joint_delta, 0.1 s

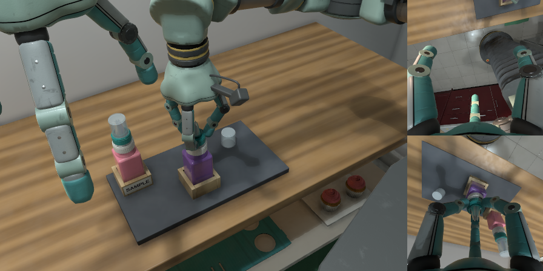R joints 84 20 -80 94 -137 122 147, 508 -60 144, 0 0 -100, 44 90 0, 28, tips 0 -21 146, 20 12 146, -19 11 146. L joints 122 37 -88 105 -106 129 -64, 415 166 377, 0 0 -100, 0 -100 0, 142, tips 0 82 147, 71 -41 147, -71 -41 147. Torso joints 391. Base. Camera 165 262 562, 53 -52 -67, -74 -67 -5

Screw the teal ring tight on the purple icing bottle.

R493499511500486515572501t500498500i502501500m499501500 L500500500500500500500500 B500500500
